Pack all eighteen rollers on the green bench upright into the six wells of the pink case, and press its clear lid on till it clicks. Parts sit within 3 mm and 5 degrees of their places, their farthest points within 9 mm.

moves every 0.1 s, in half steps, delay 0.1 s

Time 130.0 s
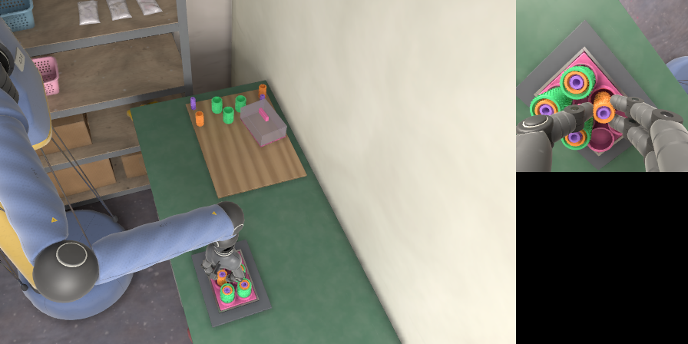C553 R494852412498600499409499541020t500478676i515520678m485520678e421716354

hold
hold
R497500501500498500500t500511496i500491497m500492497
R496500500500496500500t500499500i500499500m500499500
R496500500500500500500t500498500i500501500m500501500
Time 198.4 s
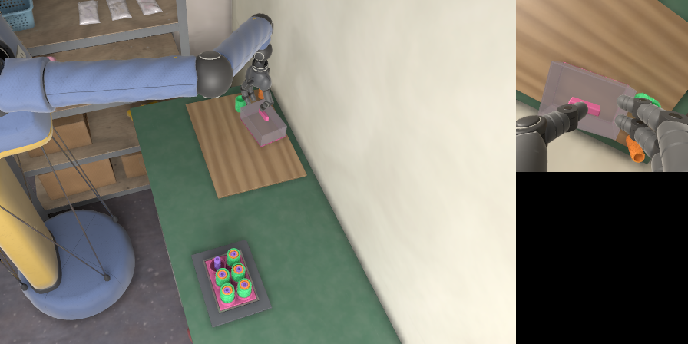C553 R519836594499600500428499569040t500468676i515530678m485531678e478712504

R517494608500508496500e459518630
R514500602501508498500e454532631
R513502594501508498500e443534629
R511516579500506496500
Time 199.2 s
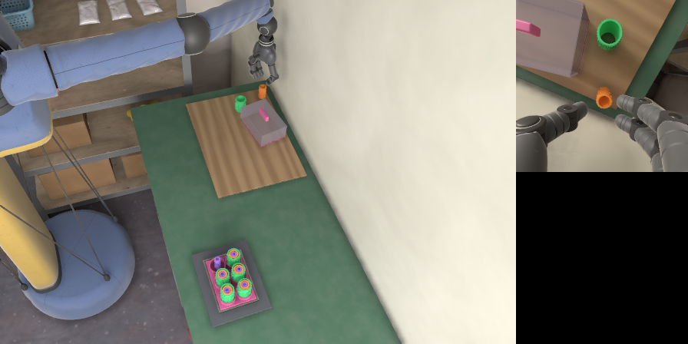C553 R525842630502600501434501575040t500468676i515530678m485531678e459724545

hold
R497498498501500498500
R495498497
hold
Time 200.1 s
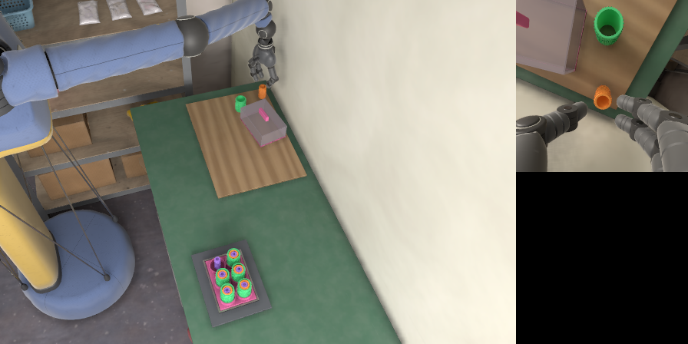C553 R525845630503600501434501575040t500468676i515530678m485531678e459725545

R496532500t500502500i500498500m500499500
R497532498t500505499i500496499m500496499
R497526498t500499501i500501501m500500501
R494518499
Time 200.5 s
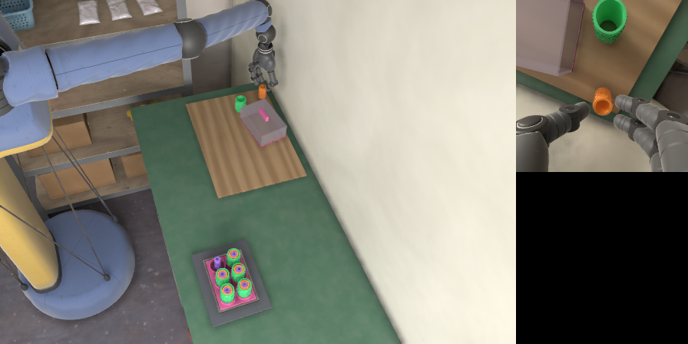C553 R526852630503600501434501575032t500473676i515527678m485528677e457731547

R494506499
Ri500501500
Rt500499500
hold
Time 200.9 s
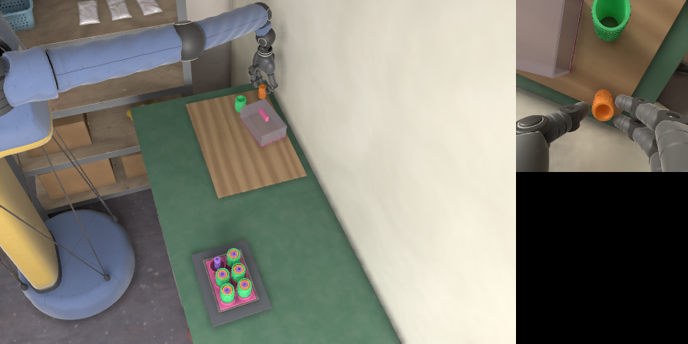C553 R525854630503600501434501575036t500470677i515529678m485529678e457732547

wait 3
R493498496
R491498495
R493498496
hold
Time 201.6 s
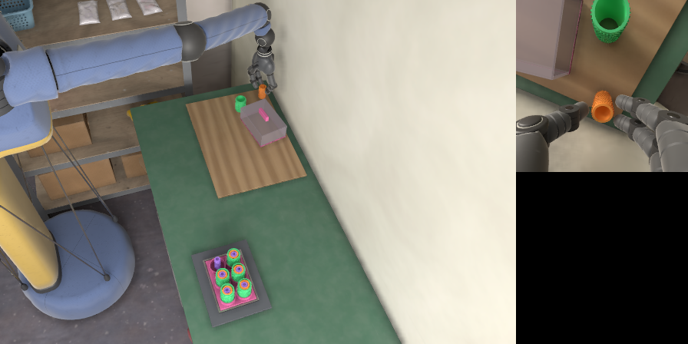C553 R525854630503600501434501575036t500470677i515529678m485529678e457732546

hold
Rt500504500i500496500m500496500
Rt500506500i500494500m500494500
Rt500506500m500494500
Rt500506500i500494500m500494500
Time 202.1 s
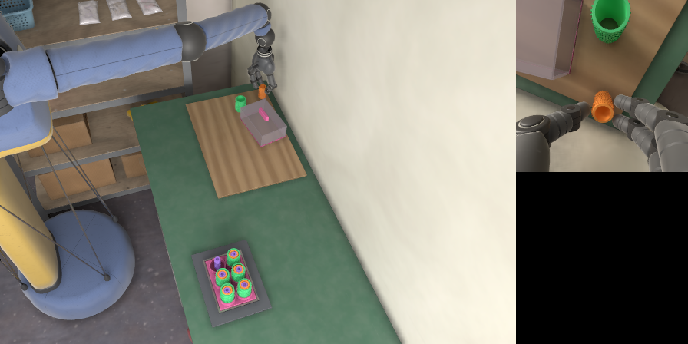C553 R525854630503600501434501575028t500474677i515525678m485524678e457732547

Rt500506500i500494500m500494500
Rt500504499i500497499m500497499
Rt500512495i500492496m500491496
Rt500520491i500485494m500485494
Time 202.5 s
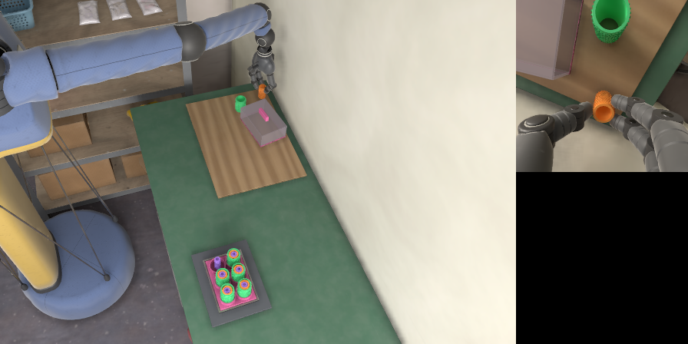C553 R525854630503600501434501575022t500478677i515522678m485521678e457732547

R496496500t500522490i500483493m500483493
R494480499i500482494m500482494
R495460497t500521491m500482493
R497432493
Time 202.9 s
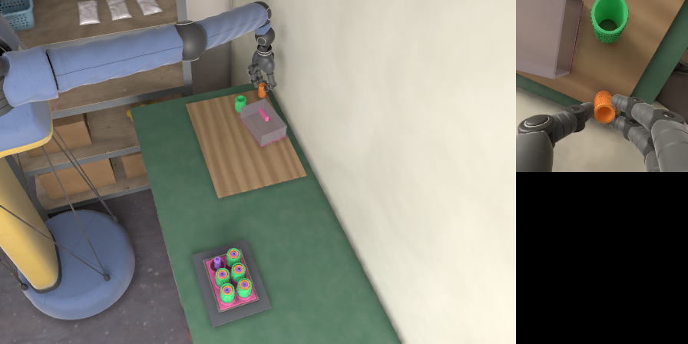C553 R525850630504600501434501575020t500479676i515522678m485521678e459728545

R495410490
R490402473498500503500
R487414448496500507500
R484442425498498508500e539452428
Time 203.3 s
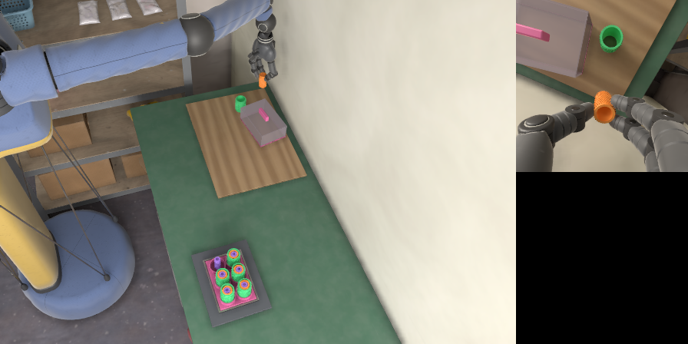C553 R524831624503600500434501575020t500479676i515522678m485521678e467715533

R480468409500494504500e543464402
R478486398499492502500e544478389
R480494394499492502500
R476504392498494503500
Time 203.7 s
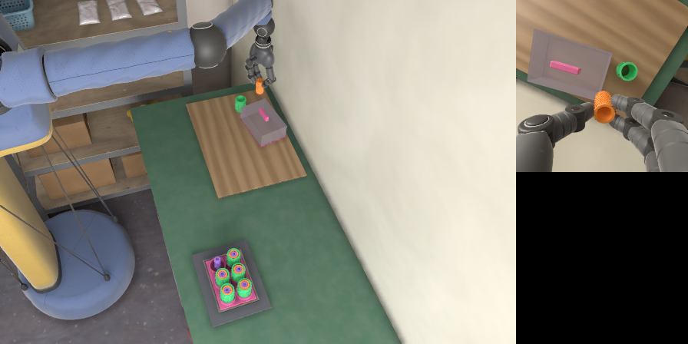C553 R520827602502600500430501571020t500479676i515522678m485521678e477707507

R479498396499494502500
R477500395499494502500
R477500395499494502500e513492398
R478500393499494502500e508492402
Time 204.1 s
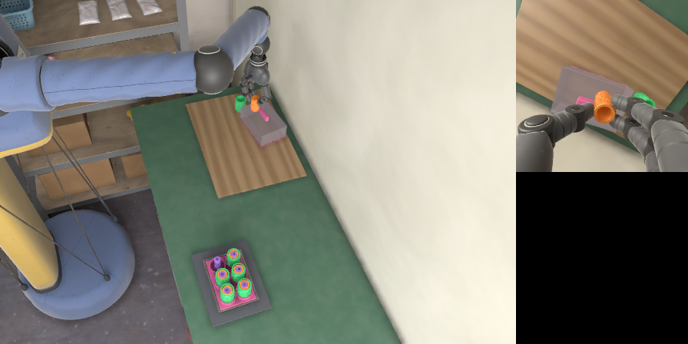C553 R516827579502600500427501568020t500479676i515522678m485521678e481704482

R478498393498492503500e504498400
R479498396499492502500e500498400
R479500396499494502500e496496406
R479498396499494502500e492496402
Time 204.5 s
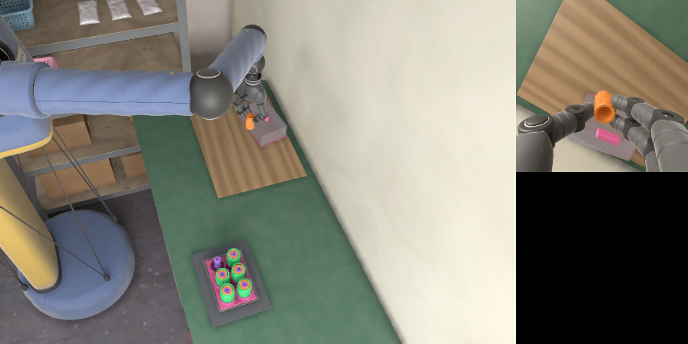C553 R512827555501600500423501564020t500479676i515522678m485521678e481702458

R479498396499494502500e488498404
R479500396499494502500e484500406
R479498396499494502500e480500409
R479498396499494502500e475500401
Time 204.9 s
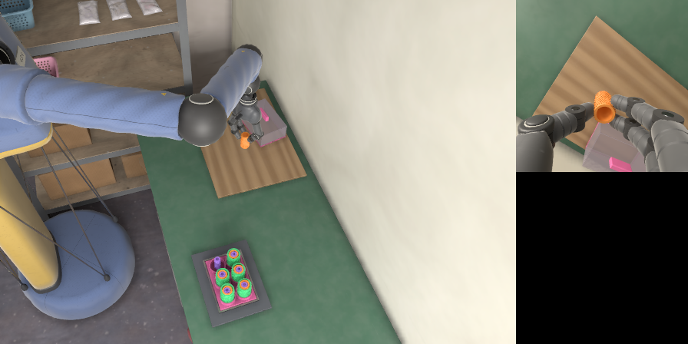C553 R507828532501600500420500560020t500479676i515522678m485521678e477701436

R479498396500494500500e471502408
R479498396498494499500e468502406
R479498396499494502500e464502408
R480498397499494502500
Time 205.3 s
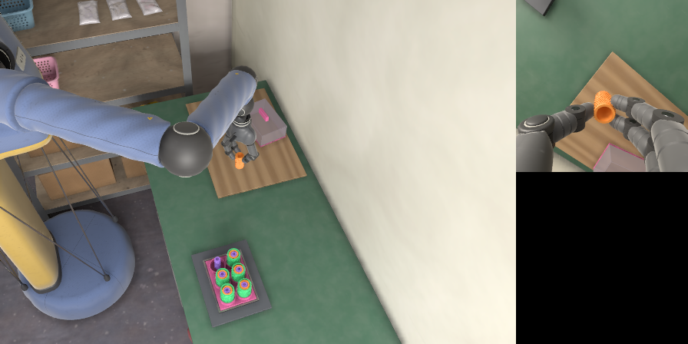C553 R503828508501600501417500556020t500479676i515522678m485521678e470700414

R479500396499494502500
R479496396500494500500
R479498396498494499500e447504410
R479498396497494501500e448504420
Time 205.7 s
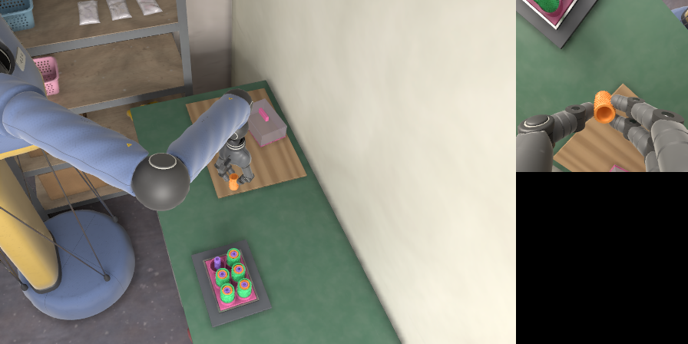C553 R499828485501600501415500552020t500479676i515522678m485521678e459701393

R478498398497494501500e441508416
R480498397500494500500e436512420
R479498396500494500500
R479498396499494502500
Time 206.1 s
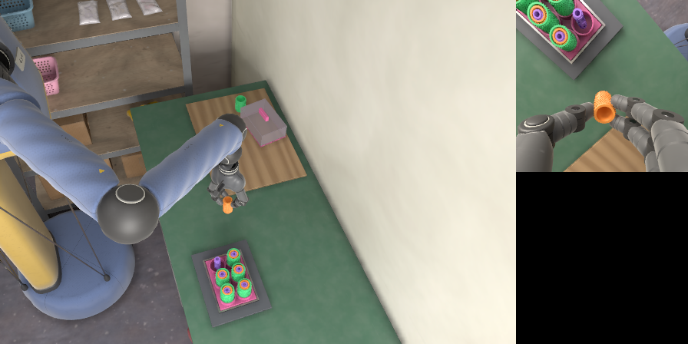C553 R495828461501600501412500548020t500479676i515522678m485521678e444704374

R479498396497494501500
R479498399498494499500
R479500403498492499500e430516442
R480504413498492499500
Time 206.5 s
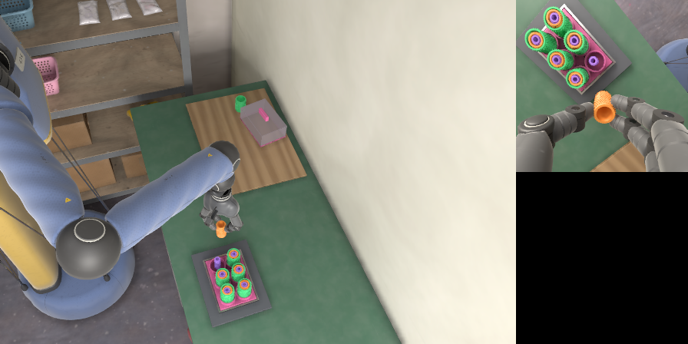C553 R491829438500600500410500543020t500479676i515522678m485521678e427708358

R485510428
R488518446
R493524465
R495518485
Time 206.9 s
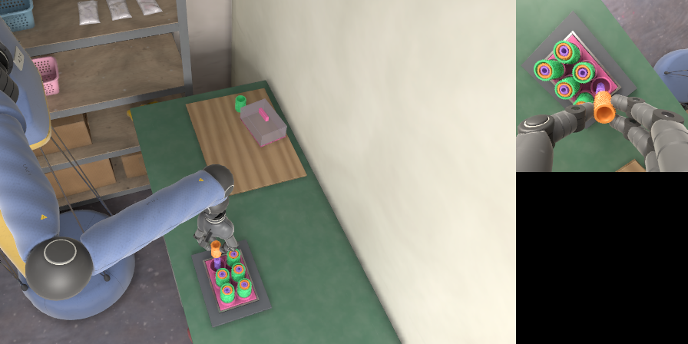C553 R489833426501600500409501541020t500479676i515522678m485521678e419711352

hold
R497496501500500500500
hold
hold
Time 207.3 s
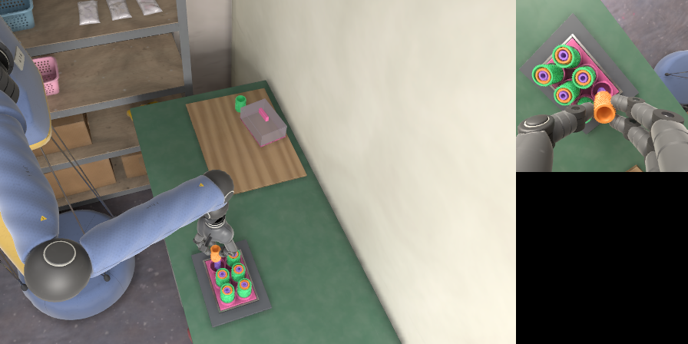C553 R488834425500600500409500541020t500479676i515522678m485521678e418711352

R499502502502500501500
R503510499504500500500
R503518499504500500500
R498522499
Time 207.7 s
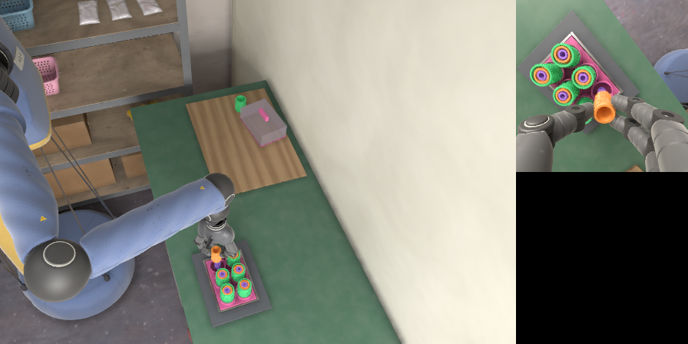C553 R489837425500600503409499541020t500479676i515522678m485521678e418712352

R496530502
R496536502
R495538501
R496536500
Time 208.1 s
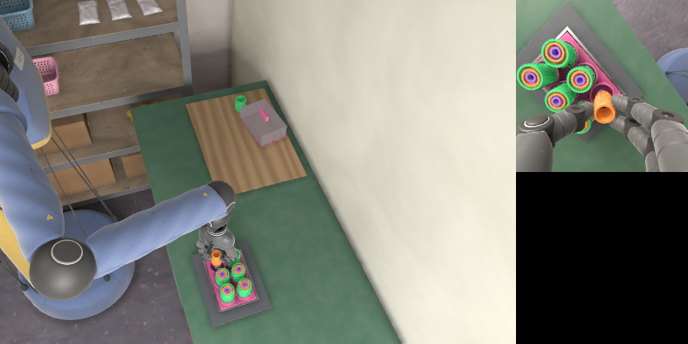C553 R489845425499600503409498541020t500479676i515522678m485521678e421713353

R496532500
R496524502
R496516502
R497508501
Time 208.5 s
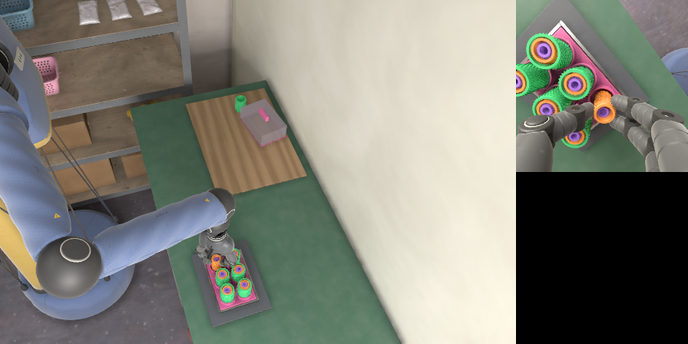C553 R489852425499600503409498541020t500479676i515522678m485521678e423714355

R499502502
hold
R497498501
hold
Rt500517493i500484494m500484494
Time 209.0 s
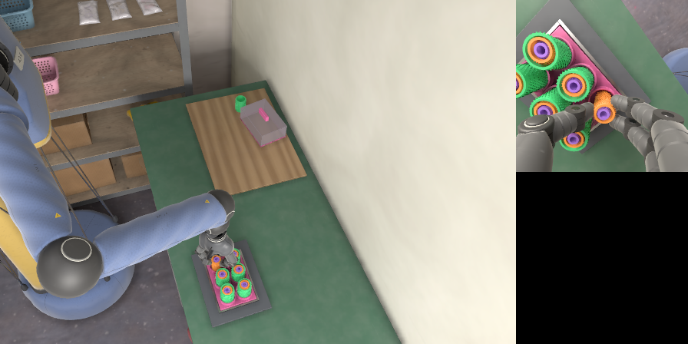C553 R489852425500600503409499541020t500479676i515522678m485521678e423714355

Rt500507498i500493498m500493498
R497498501500498500500t500499500i500501500m500501500
Rt500498500i500502500m500502500
R497498501500502500500t500498500i500503500m500503500
R497498501500500500500t500497500i500504500m500504500
R498496503t500489500i500510500m500511500
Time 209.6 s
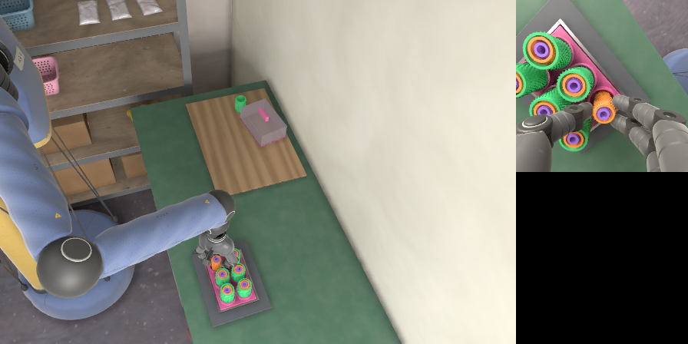C553 R489852425500600503409498541026t500476677i515524678m485524678e423714355

R498480503498498499500t500486500i500512500m500513500
R496462502
R499448518496500500500m500505500
R499442541496500500500
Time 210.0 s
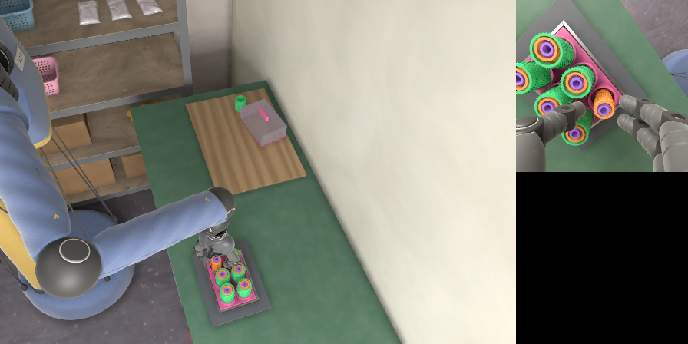C553 R489847425500600502408499540051t500462677i515536678m485536678e422713354

R503456572497498501500
R505478596497494501500
R507492609
R506498611500496500500e574490568
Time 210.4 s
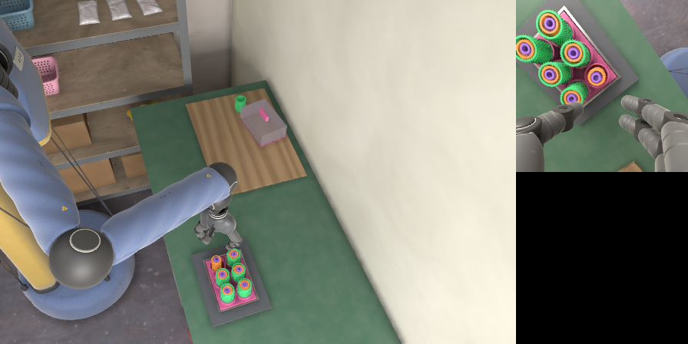C553 R490840442500600500407500538053t500462677i515537678m485537678e435711364

R504498610500494500500e573490569
R502494609e569496572
R502496609502496501500e567496578
R505498608502496501500e563498578
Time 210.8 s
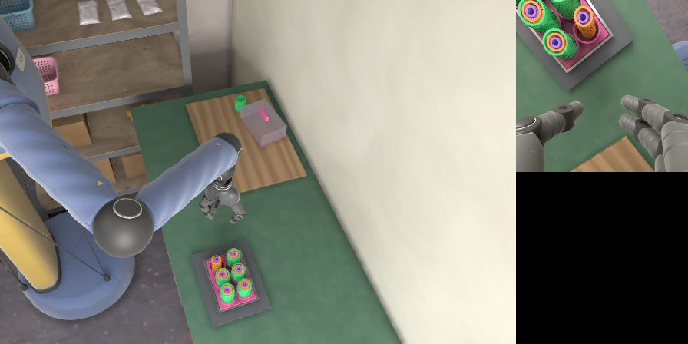C553 R492840466500600499406500535053t500462677i515537678m485537678e451709381

R506498611501496498500e562498584
R505496608501496498500
R505494608502496501500
R503498607502496501500
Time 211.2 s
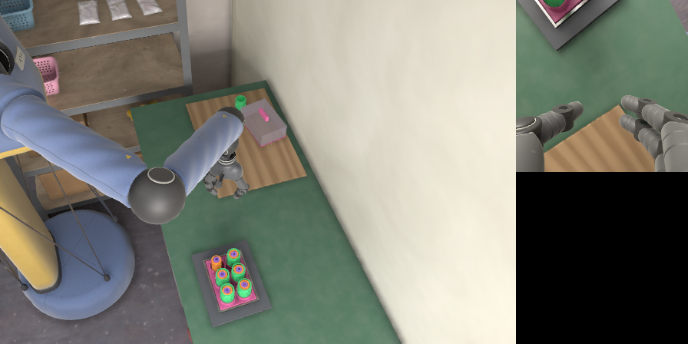C553 R494840490500600500405500532053t500462677i515537678m485537678e464709401

R505498608501496498500e546502591
R506496611501496498500e543502599
R504496610500496500500e540504601
R505496608500496500500e534508595
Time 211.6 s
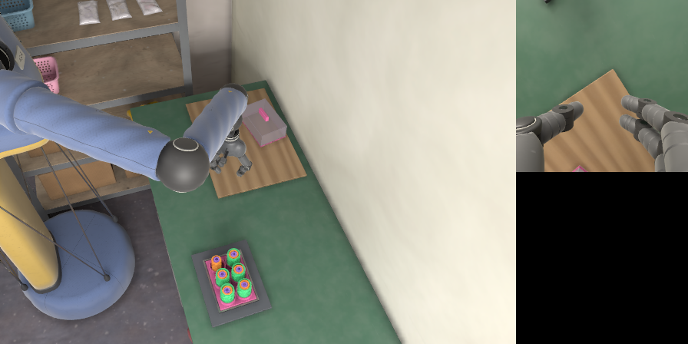C553 R495841514500600500404500529053t500461677i515537678m485537678e474709423

R505496608501496498500e529506595
R503500607501496498500e526508597
R505496608501496498500
R504498610500496500500
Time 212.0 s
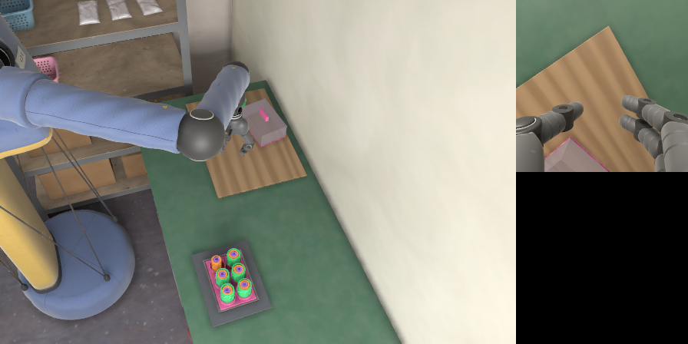C553 R497840538500600500404500526053t500461677i515537678m485537678e480710445

R507496609501496498500
R505496608501496498500
R502496609501496498500e506506602
R504498610501494498500e502506606
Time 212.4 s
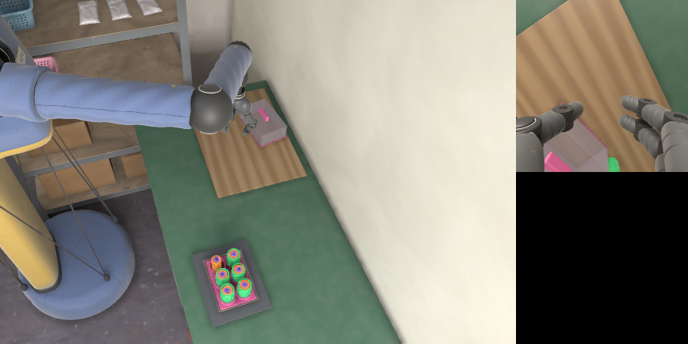C553 R499840562500600500403500523053t500461677i515537678m485537678e482711469

R505498608e498510604
R505496608500496500500
R505496608501496498500
R504498605501494498500
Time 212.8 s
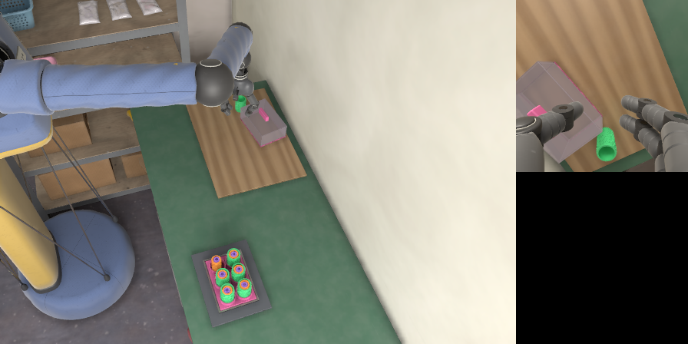C553 R500840587499600499402499520053t500461677i515537678m485537678e480713492

R503502593
R504506579501498498500
R502514559
R500522539501498498500e484520549
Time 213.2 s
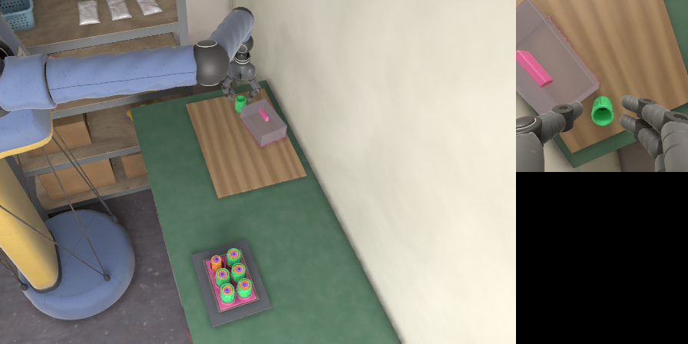C553 R502842606499600499402500517053t500461677i515537678m485537678e476716510

R499516521e488510528
Re496508511
hold
R496498500
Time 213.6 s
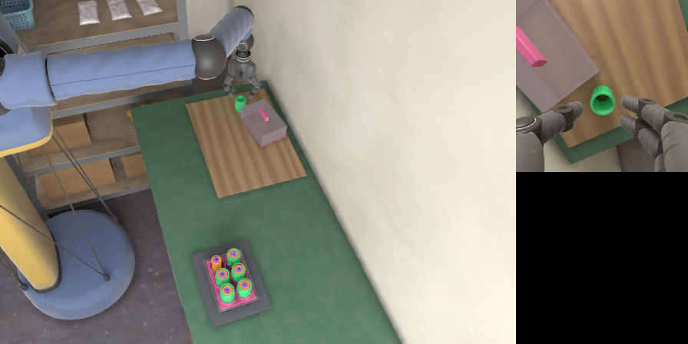C553 R502845610500600500401500516053t500461677i515537678m485537678e475718513

hold
hold
R498498503
R500498504
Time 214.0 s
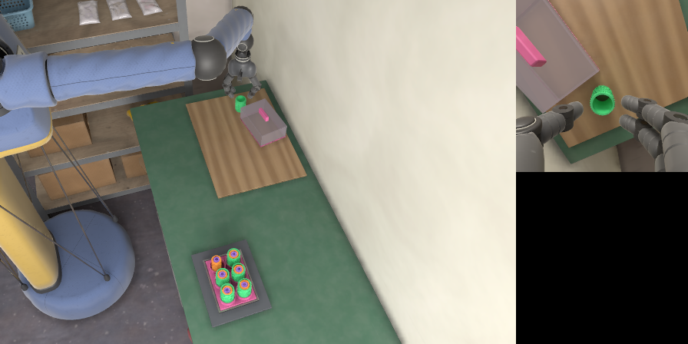C553 R502845610500600500401500516053t500461677i515537678m485537678e475718513

hold
hold
R496512500t500502500i500498500m500498500
R496526500t500503500
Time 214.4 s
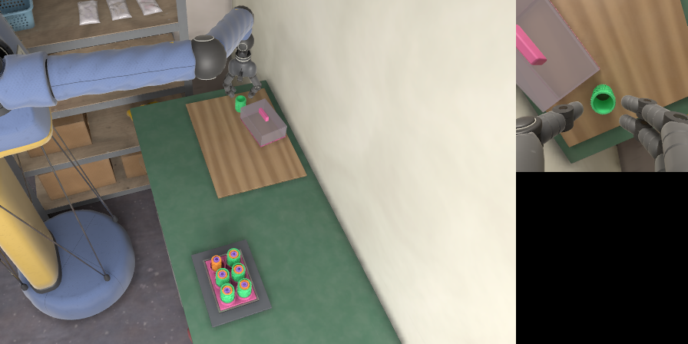C553 R503845610500600500401500517053t500462677i515537678m485537678e475718514

R496532500t500502500
R497532501
R497524501
R497512501
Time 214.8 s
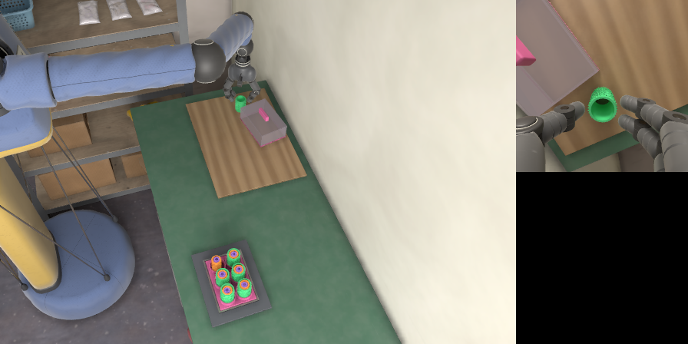C553 R502853610500600500401500516049t500464677i515535678m485535678e474723515

hold
hold
hold
Rt500505500i500495500m500495500
hold
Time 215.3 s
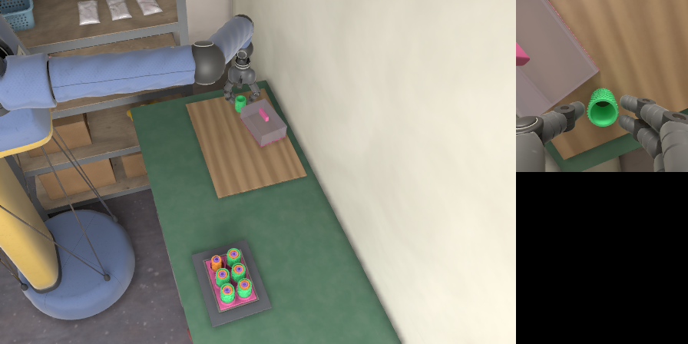C553 R502854610500600500401500516049t500464677i515535678m485535678e474724515

Rt500505500i500495500m500495500
Rt500505500i500495500m500495500
Rt500505500i500495500m500495500
Rt500501500i500499500m500499500
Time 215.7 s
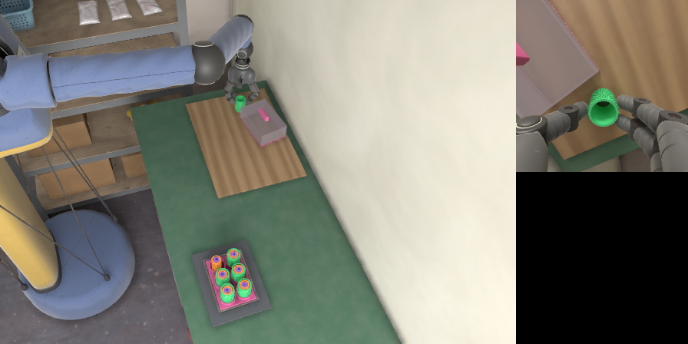C553 R502854610500600500401500516037t500470677i515530679m485529678e474724515

Rt500508497i500493498m500494498
Rt500517494i500487496m500488496
Rt500523491i500482494m500483494
Rt500522492
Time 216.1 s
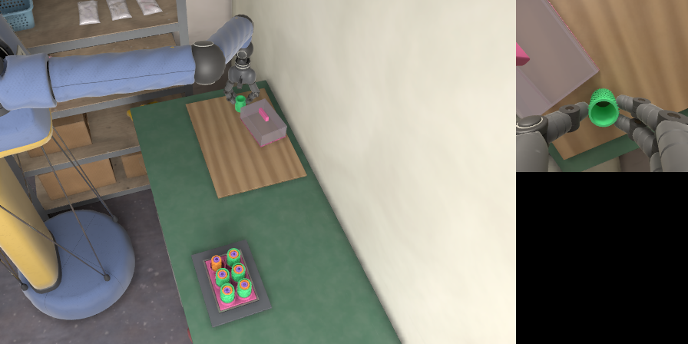C553 R502854610500600500401500516034t500472676i515529678m485528678e474724515

R497486501i500482494m500483495
R497468501
R497448501
R498432499e503462495
